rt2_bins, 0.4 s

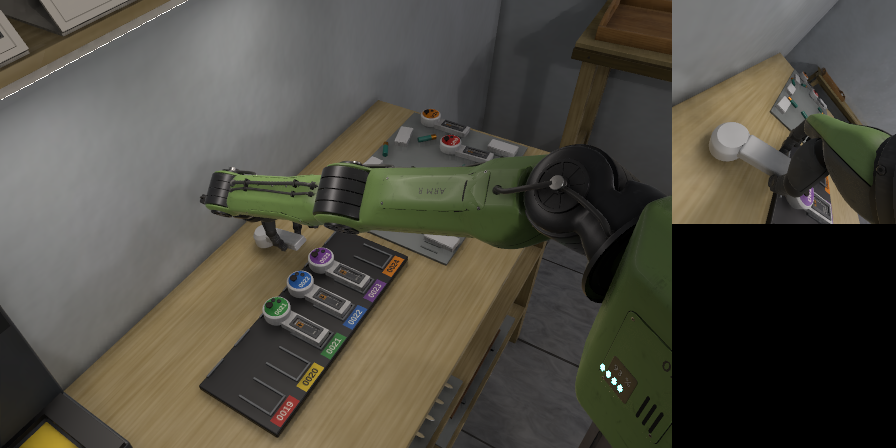R 287 -673 64, -14 19 -97, -85 -53 2, 45, tips 19 27 125, 21 72 127, 4 101 118, -13 99 112. Base. Camera 450 162 918, -22 -68 -70, -94 35 -5

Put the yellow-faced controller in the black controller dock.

0 129 127 132 130 129 131 175 128 128 128 128 128 128 128 128 128 128 128 128 128 128 128
